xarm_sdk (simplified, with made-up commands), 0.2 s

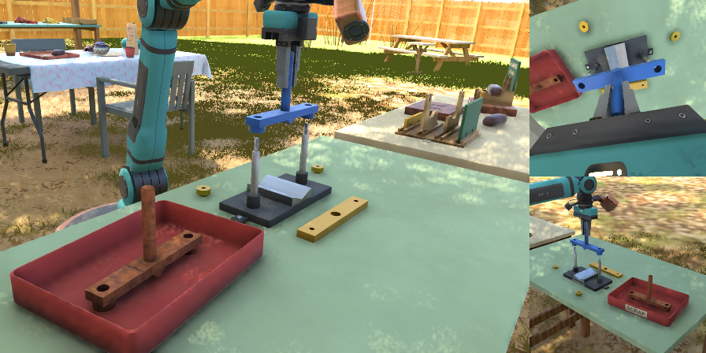R 776 -51 245, 0 0 -100, -22 98 0, 18. Base. Camera 1402 -653 372, -70 63 -35, 65 76 6
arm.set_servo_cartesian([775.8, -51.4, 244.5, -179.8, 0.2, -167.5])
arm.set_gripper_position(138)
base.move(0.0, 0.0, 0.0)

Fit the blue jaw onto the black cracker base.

arm.set_servo_cartesian([776.1, -51.5, 222.1, -179.9, 0.1, -167.5])
arm.set_gripper_position(0)
